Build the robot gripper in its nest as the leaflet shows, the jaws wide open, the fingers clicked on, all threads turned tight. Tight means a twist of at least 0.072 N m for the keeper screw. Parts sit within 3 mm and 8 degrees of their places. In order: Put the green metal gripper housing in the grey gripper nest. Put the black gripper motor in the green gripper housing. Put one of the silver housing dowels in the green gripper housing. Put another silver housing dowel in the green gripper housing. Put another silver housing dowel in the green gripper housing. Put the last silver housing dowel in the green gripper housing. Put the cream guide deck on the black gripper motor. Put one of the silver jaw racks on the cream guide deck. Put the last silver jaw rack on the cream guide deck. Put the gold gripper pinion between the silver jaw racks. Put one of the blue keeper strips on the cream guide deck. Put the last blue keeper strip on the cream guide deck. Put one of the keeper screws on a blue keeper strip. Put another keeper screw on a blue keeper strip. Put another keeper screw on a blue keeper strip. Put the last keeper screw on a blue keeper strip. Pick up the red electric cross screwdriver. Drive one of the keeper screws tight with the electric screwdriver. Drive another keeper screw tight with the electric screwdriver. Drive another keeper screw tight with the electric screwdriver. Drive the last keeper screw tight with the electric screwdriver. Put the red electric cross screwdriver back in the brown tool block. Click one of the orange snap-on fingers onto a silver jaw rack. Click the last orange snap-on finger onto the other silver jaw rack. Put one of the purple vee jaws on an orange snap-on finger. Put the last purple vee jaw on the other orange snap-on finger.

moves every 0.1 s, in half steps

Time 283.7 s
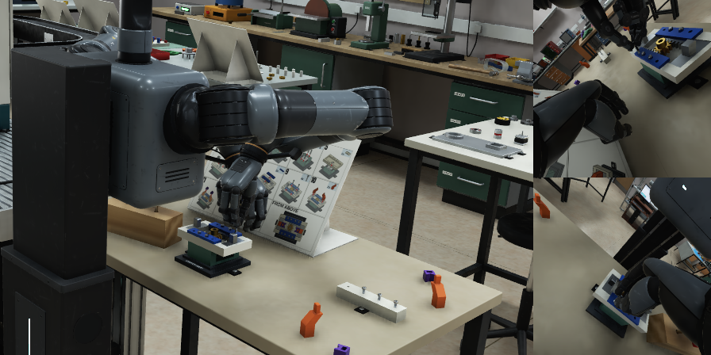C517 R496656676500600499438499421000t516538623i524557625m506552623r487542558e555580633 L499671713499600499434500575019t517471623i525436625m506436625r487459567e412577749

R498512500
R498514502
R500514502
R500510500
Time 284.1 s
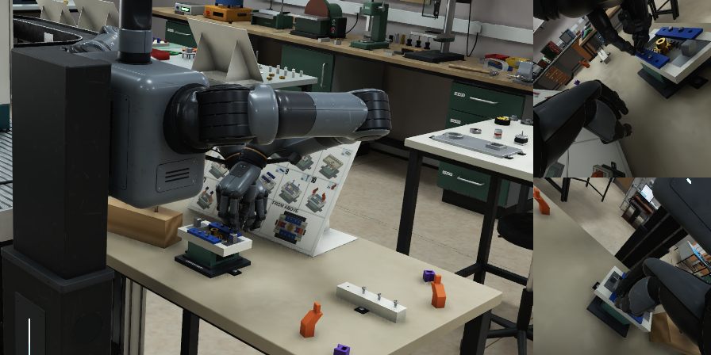C517 R496658677500600499438499421000t516538623i524557625m506552623r487542558e554581634 L499671713499600499434500575019t517471623i525436625m506436625r487459567e412577749

hold
R500502500
hold
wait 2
Rt500501500i500499500
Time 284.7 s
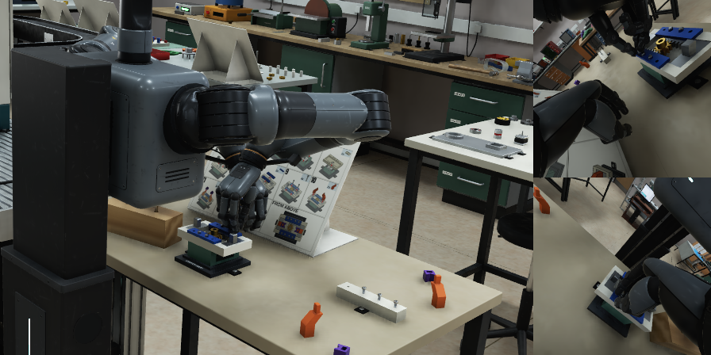C517 R496659677500600499438499421000t516538623i524557625m506552623r487542558e554582634 L499671713499600499434500575019t517471623i525436625m506436625r487459567e412577749

Rt501500500i500499500
Rt500499500i500501500m500501500
Rt500498500i500502500m500502500
Rt500497500i500503500m500503500
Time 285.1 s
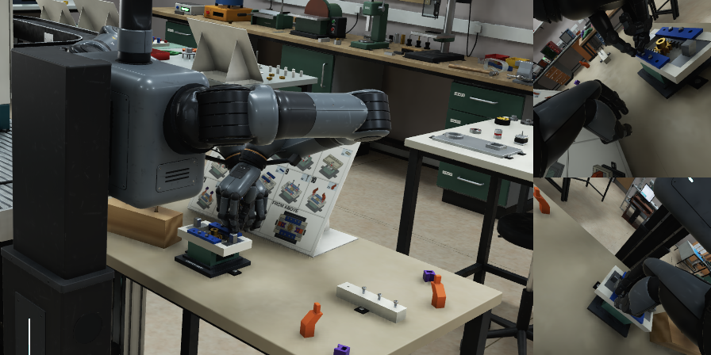C517 R496659677500600499438499421002t516537623i524558625m506552623r487542558e554582634 L499671713499600499434500575019t517471623i525436625m506436625r487459567e412577749

Rt500497500i500504500m500504500
Rt500495500i501505500m500508501r500499503
Rm500508502r500499505
Rt500496501m500507502r500498506
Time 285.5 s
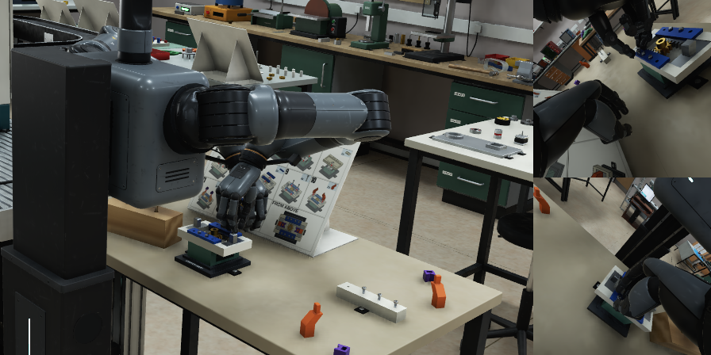C517 R496659677500600499438499421012t516533623i525562625m506559623r487542560e554582634 L499671713499600499434500575019t517471623i525436625m506436625r487459567e412577749

Rt500498500r500499505
R500496500r500499504
R500488500
R498476498
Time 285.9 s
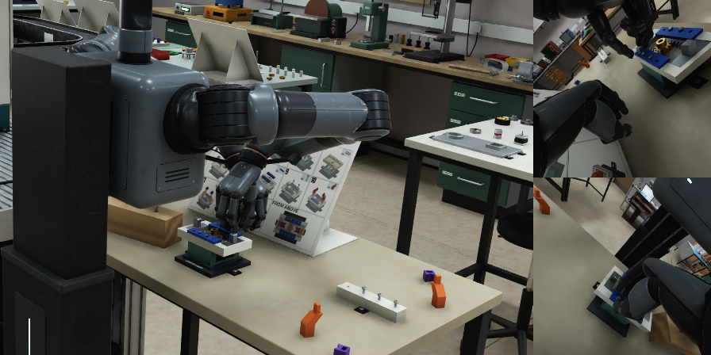C517 R496658677500600499438499421017t516530623i525564625m506564625r487540566e554581634 L499671713499600499434500575019t517471623i525436625m506436625r487459567e412577749

R498464498
R500466500
R500482500
R500496500
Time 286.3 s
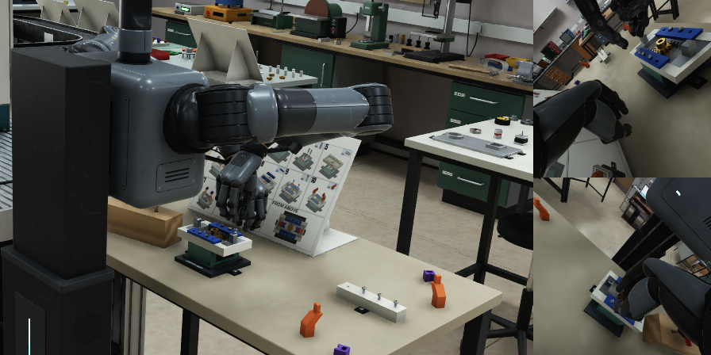C517 R496652677500600499438499421017t516530623i525564625m506564625r487540567e555578633 L499671713499600499434500575019t517471623i525436625m506436625r487459567e412577749

hold
hold
R509498494500504502500
R522496486500510500500
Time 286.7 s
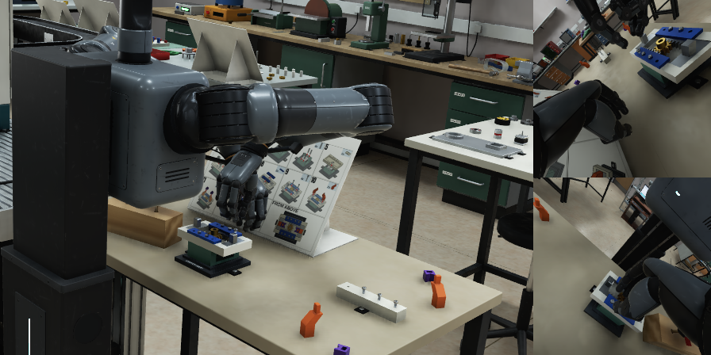C517 R496652676499600499438499422017t516530623i525564625m506564625r487540567e555578632 L499671713499600499434500575019t517471623i525436625m506436625r487459567e412577749

R544498474500518500500
R564502462500524500500
R581508453500530500500
R590512447500536500500
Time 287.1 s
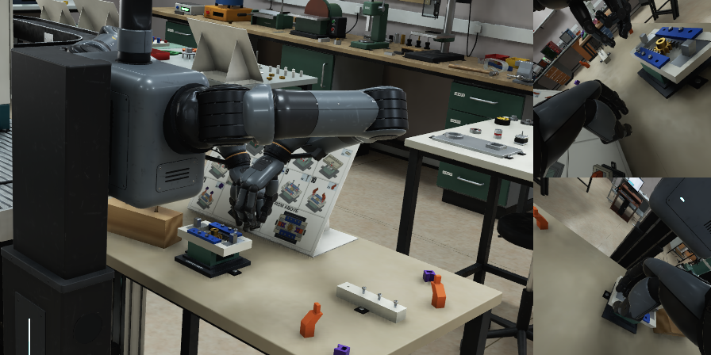C517 R506652671499600499427499431018t516530623i525564625m506564625r487540567e560576616 L499671713499600499434500575019t517471623i525436625m506436625r487459567e412577749

R592514445500536500500
R592514445500536500500
R590516447500536500500e496484409
R590516447500536500500
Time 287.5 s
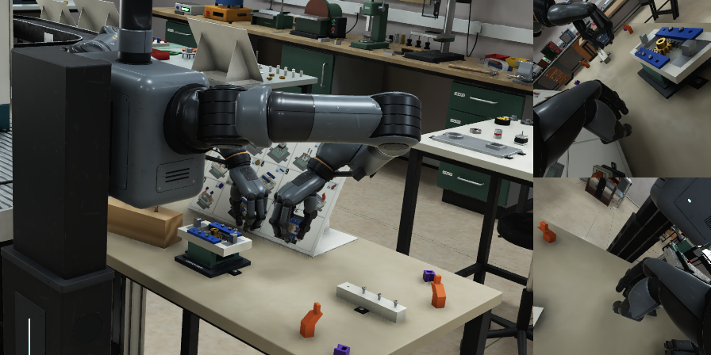C517 R529655657499600500410499457018t516530623i525564625m506564625r487540567e561574594 L499671713499600499434500575019t517471623i525436625m506436625r487459567e412577749

R590516447498536498500
R592516447498536498500
R590518447500536500500
R588520447500536500500
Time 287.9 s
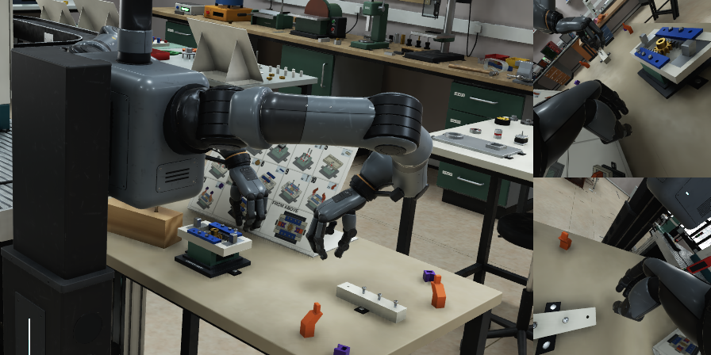C517 R548659646499600500401499483018t516530623i525564625m506564625r487540567e558573579 L499671713499600499434500575019t517471623i525436625m506436625r487459567e412577749

R581520453500532498500
R570518459500528498500
R550516471500520500500
R529514482500510500500
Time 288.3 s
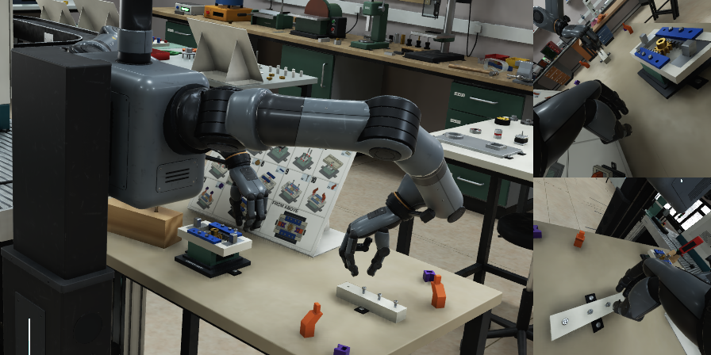C517 R563663637498600500400498504018t516530623i525564625m506564625r487540567e556573573 L499671713499600499434500575019t517471623i525436625m506436625r487459567e412577749

R511508494500504498500
hold
R500500500
hold
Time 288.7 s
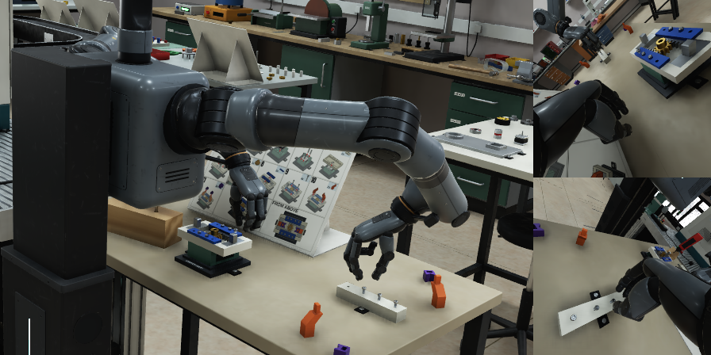C517 R565664637499600500400499506018t516530623i525564625m506564625r487540567e556574573 L499671713499600499434500575019t517471623i525436625m506436625r487459567e412577749

hold
R498508500
R498516500
R500522500
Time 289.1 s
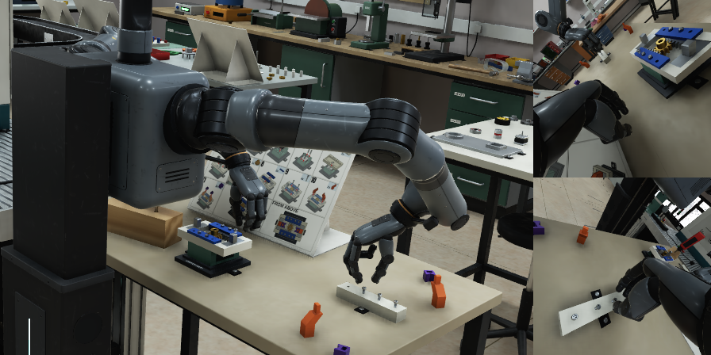C517 R565666637499600500400499506018t516530623i525564625m506564625r487540567e556574574 L499671713499600499434500575019t517471623i525436625m506436625r487459567e412577749

R500526502e507508515
R498524500
R500516500
R500510500
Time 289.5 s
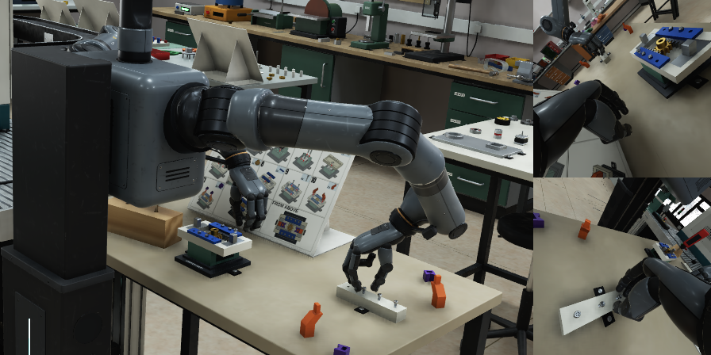C517 R565671637499600500400499506018t516530623i525564625m506564625r487540567e557576576 L499671713499600499434500575019t517471623i525436625m506436625r487459567e412577749

R500506500
hold
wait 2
Rt501504501i499494500m500495500
hold
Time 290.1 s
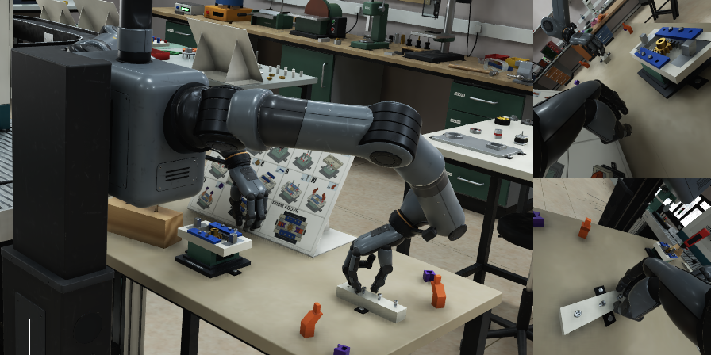C517 R565672637499600500400499506016t516530623i525563625m506563625r487540567e557576576 L499671713499600499434500575019t517471623i525436625m506436625r487459567e412577749

Rt501505500i499494500m500495500
Rt500506500i499493500m500495500
Rt500506500i499494500m500495500
Rt500505500i499494499m500495500
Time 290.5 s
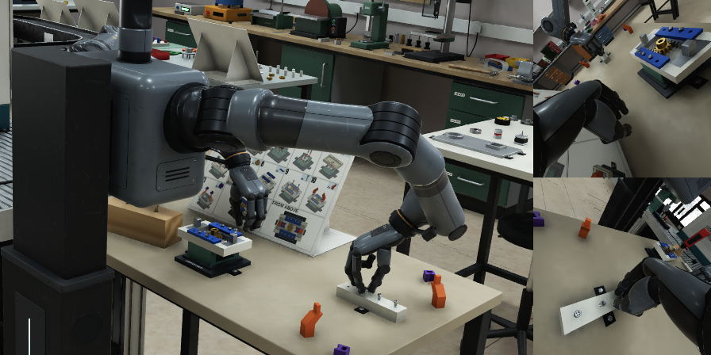C517 R565671637499600500400499506003t517537624i524555626m506556625r487540567e557576576 L499671713499600499434500575019t517471623i525436625m506436625r487459567e412577749

Rt500502499i500497499m500499499
Rt500505498i500496499m500498499r500500499
Rt501506497m500498498r500500497
Rt501505498i500497499
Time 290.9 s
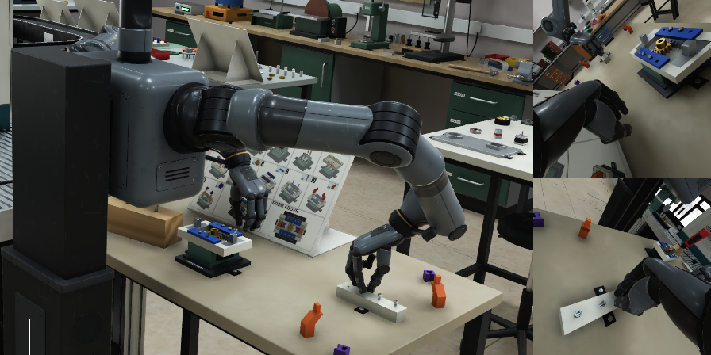C517 R565671637499600500400499506000t517538624i524553625m506555625r487540566e557576576 L499671713499600499434500575019t517471623i525436625m506436625r487459567e412577749

Ri500496499m500497499r500500497
Rt500504499r500500497
hold
hold
